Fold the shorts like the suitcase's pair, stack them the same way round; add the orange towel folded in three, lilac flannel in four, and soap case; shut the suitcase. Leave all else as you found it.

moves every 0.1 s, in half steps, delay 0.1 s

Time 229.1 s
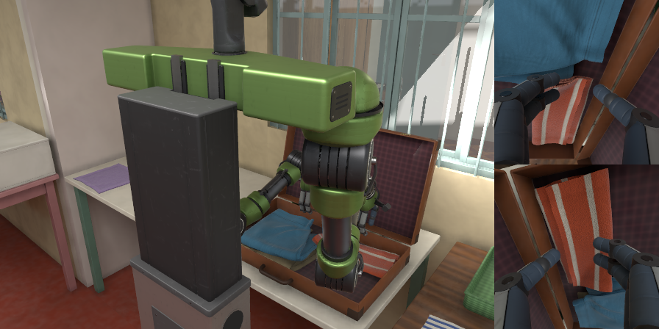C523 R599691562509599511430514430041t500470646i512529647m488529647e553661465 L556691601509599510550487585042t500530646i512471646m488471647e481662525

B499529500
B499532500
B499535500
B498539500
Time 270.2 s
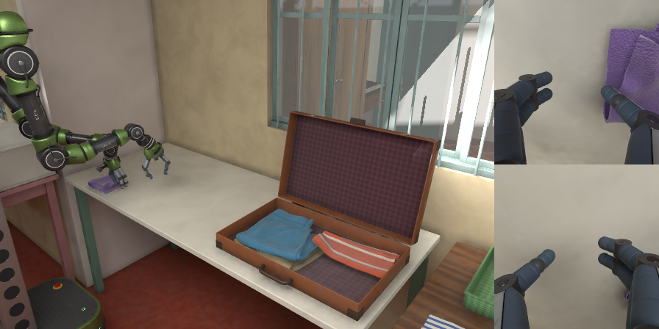C523 R394697693504600505409505458054t500464646i512535647m488535647e306648631 L340719714520598500428514568061t500540645i512462647m488462647e258638699

R487498499t500498500i500502500 L500482534494472486500
R484500499501498499500 L499480538494468483500
R484500499t500498500i500502500m500502500 L498480540494468483500
R483500500500496500500i500501500 L498480540494468483500
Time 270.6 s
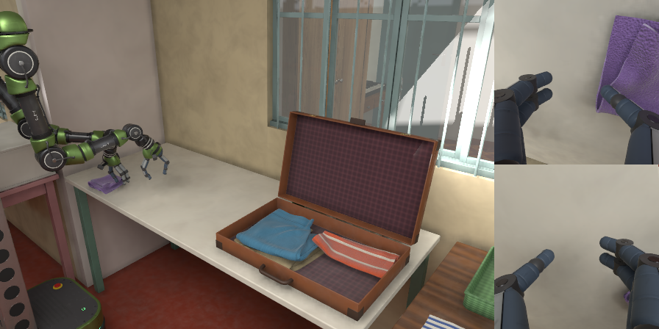C523 R392697693505600505410506458058t500462646i512537646m488537647e305648630 L341716720528596501420523555061t500540645i512462647m488462647e255639701

R482498502t500498500i500502500m500502500 L496480541494468483500
R479500502499494499500 L496480541494468483500
R477500503499492499500t500498500m500502500 L495480542494468483500
R472502506499490501500i500501500m500501500 L492482543494468483500
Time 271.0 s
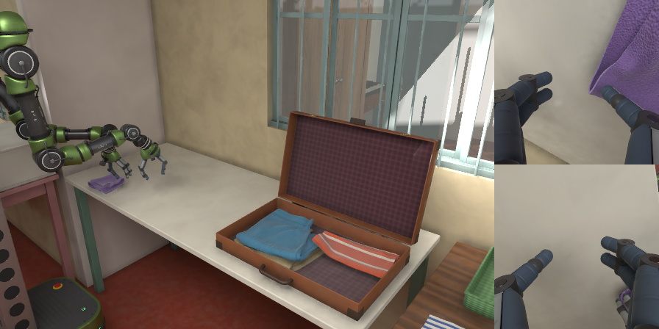C523 R389697693505600505411507455061t500460646i512539646m488539647e303649629 L341712727538592504413534537061t500540645i512462647m488462647e251641704

R468504508499490501500i500502500m500502500 L491482541494468483500
R466506509499490501500t500499500m500501500 L491480541494468483500
R463508512499490501500t500498500i500502500m500502500 L489480543493466485500
R461508515499490501500 L488482541493466485500
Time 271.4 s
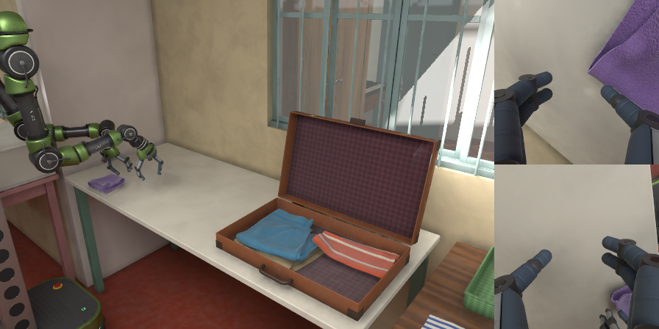C523 R384698695504600504414506450064t500459646i512540646m488540647e300649627 L340709735546588509412544518061t500540645i512462647m488462647e246643705

R458510515499492501500i500502500m500502500 L486482543493466485500
R456512513497492500500t500499500i500501500 L484484543493468485500
R455512515497490500500t500498500i500502500m500502500 L482482541493468485500
R454512516499490501500 L481482543494468486500
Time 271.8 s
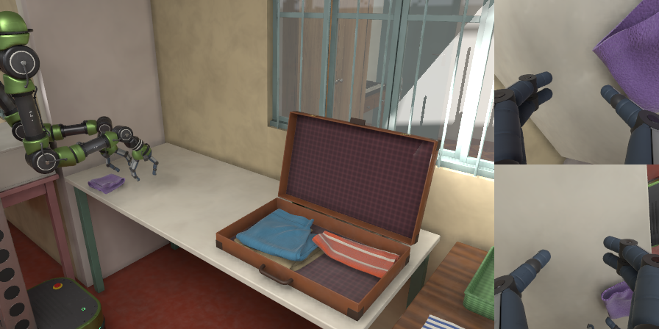C523 R376701698503600503417504444068t500457646i512542646m488542647e298649625 L338705744552584516416553495061t500540645i512462647m488462647e242644707

R455514518499490501500 L479482541494466486500
R455514518499490501500t500499500i500501500m500501500 L478484540494466486500
R456514519499490501500t500499500i500502500m500502500 L478484540493466485500
R458514518500490500500t500499500 L476484539493468485500
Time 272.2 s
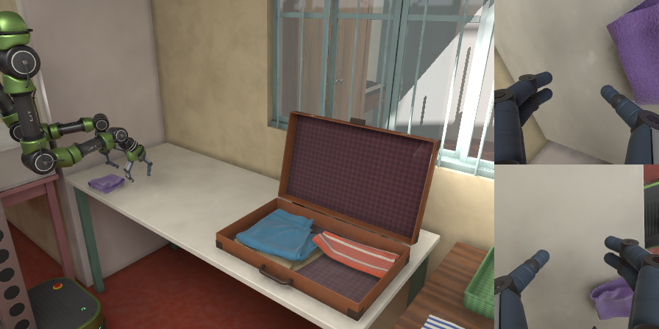C523 R368703701502600502421503439070t500456646i512543646m488543647e296649623 L334702752555580524424560475061t500540645i512462647m488462647e238645707

R458514518500490500500t500498500i500502500m500502500 L474484539493466485500
R459516516499490501500 L474484539491466486500
R459516516499490501500t500498500i500502500m500502500 L472484537493466487500
R458516518499488501500m500501500 L469484537493468487500
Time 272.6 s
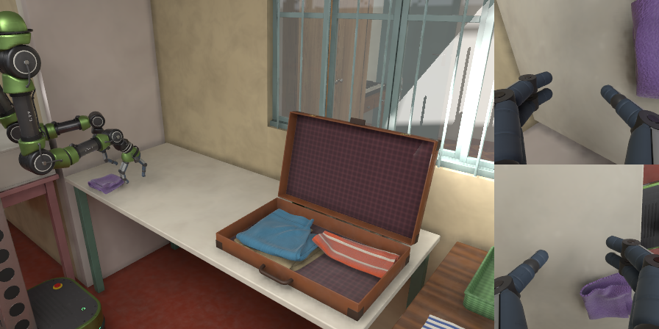C523 R362706704502600501424502435074t500454646i512545646m488545647e296649622 L330700758556577531435564459061t500540645i512462647m488462647e234646707

R459516519500488500500t500498500m500502500 L469484534491468486500
R458518520500488500500i500501500 L467486534491468486500
R456520522500488500500i500501500 L467484534491466486500
R455522520499488501500 L466484532491466486500
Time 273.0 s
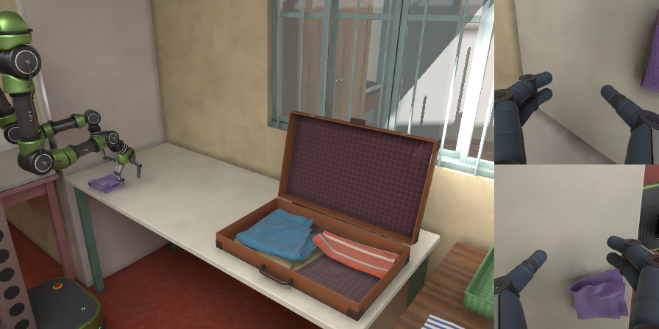C523 R354709708502600501429502429077t500452646i512546646m488546647e295649621 L325697765555574538450566444061t500540645i512462647m488462647e230647707

R458522520499488501500 L465482530491466486500
R461522520501486501500 L464484529490468487500
R463524517501486501500 L464482529488468486500
R468524516500488500500 L462482527488468486500
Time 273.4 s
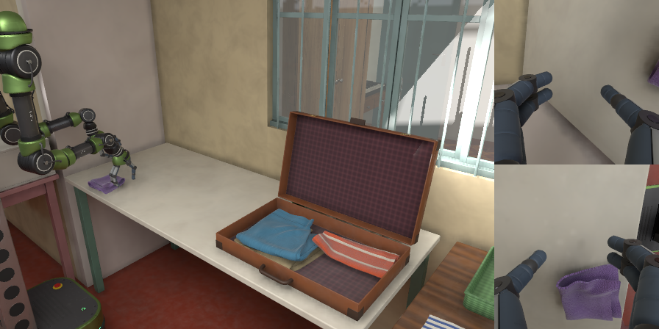C523 R347713711501600500435501424077t500452646i512546646m488547647e296649621 L319694771553572545469566431061t500540645i512462647m488462647e226648706

R472524515500488500500 L461480526488468486500
R478522512500490500500 L459478525490468487500
R480522509499490501500 L459480522490466487500
R485520507500492500500 L459480519488466486500
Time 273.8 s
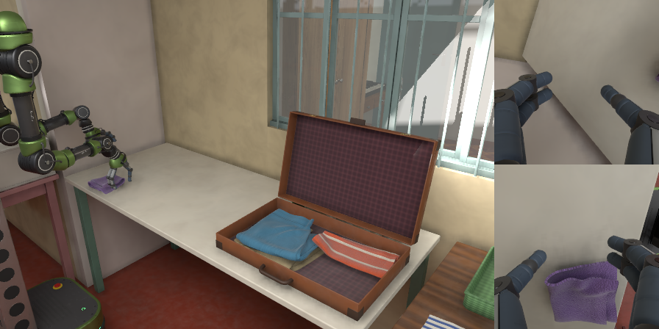C523 R342718714501600500441501419077t500452646i512546646m488547647e296649622 L312691776549571550489562422061t500540645i512462647m488462647e222648704

R489522506 L459478519488468486500
R490522504501496501500 L458476518488468486500
R492522503 L459476516488470486500
R494518503500496500500 L463480512490474487500
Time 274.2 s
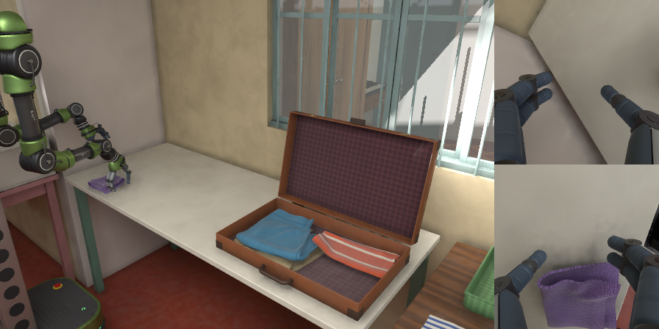C523 R340722715501600500444500417077t500452646i512546646m488547647e297649623 L304687780544571555511556418061t500540645i512462647m488462647e218649701

R497514500 L470484507493480490500
hold
R499502499 L493494502
L499498499499498499500
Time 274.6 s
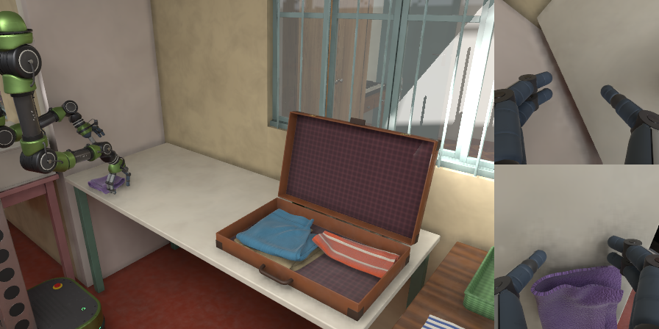C523 R340725716501600500445500417077t500452646i512546646m488547647e297649623 L300685781542571556523552417061t500540645i512462647m488462647e217649700

hold
L499498499500500500500
L499498499
R497500500
R494500503
